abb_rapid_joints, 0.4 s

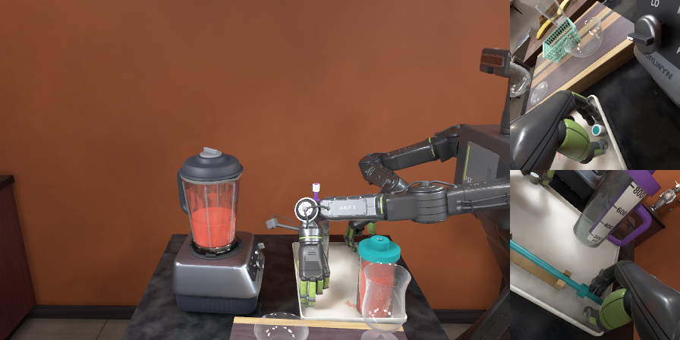R joints 64 25 -84 119 29 -98 91, 432 -37 939, 1 0 -100, 100 -8 1, 22, tips 15 28 124, 23 66 126, 6 66 125, -10 41 66, -21 39 60. L joints 84 5 -102 28 68 -92 113, 651 220 944, 0 -7 -100, -4 -100 7, 30, tips 15 -24 125, 23 -69 125, 6 -70 125, -10 -40 66, -22 -39 60. Torso joints 477. Base. Camera 815 1151 1604, -4 -95 -31, -100 4 -1
T_ROB_R: MoveAbsJ [64.4,25.3,-83.9,118.6,29.1,-97.9,90.5], vmax, fine, tool0;
T_ROB_R: g_MoveTo 22.5;
T_ROB_R: Set_thumb [14.7,28.5,124.3];
T_ROB_R: Set_index [23.4,65.9,125.6];
T_ROB_R: Set_middle [6.1,66.0,125.3];
T_ROB_R: Set_ring [-9.7,40.5,65.9];
T_ROB_R: Set_little [-21.3,39.2,59.8];
T_ROB_L: MoveAbsJ [84.4,4.5,-102.4,27.8,68.1,-91.6,113.4], vmax, fine, tool0;
T_ROB_L: g_MoveTo 30.4;
T_ROB_L: Set_thumb [15.1,-23.9,124.6];
T_ROB_L: Set_index [23.5,-69.0,125.2];
T_ROB_L: Set_middle [6.0,-69.6,125.0];
T_ROB_L: Set_ring [-10.0,-40.0,66.5];
T_ROB_L: Set_little [-21.5,-39.2,60.0];
Set_torso [477.5];
Set_base [0.0,0.0,0.0];

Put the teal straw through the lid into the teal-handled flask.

T_ROB_R: MoveAbsJ [64.1,25.3,-84.4,118.4,28.6,-97.8,90.6], vmax, fine, tool0;
T_ROB_R: g_MoveTo 24.5;
T_ROB_R: Set_thumb [15.3,27.0,124.5];
T_ROB_R: Set_index [23.4,65.7,125.6];
T_ROB_R: Set_middle [6.1,65.4,125.9];
T_ROB_R: Set_ring [-9.7,40.6,66.0];
T_ROB_R: Set_little [-21.3,39.6,59.1];
T_ROB_L: MoveAbsJ [84.5,5.0,-102.4,28.7,68.1,-91.7,113.8], vmax, fine, tool0;
T_ROB_L: Set_thumb [15.0,-23.7,124.1];
T_ROB_L: Set_index [23.6,-69.5,125.6];
T_ROB_L: Set_middle [6.0,-70.1,125.3];
T_ROB_L: Set_ring [-10.1,-40.0,65.9];
T_ROB_L: Set_little [-21.3,-39.7,59.3];
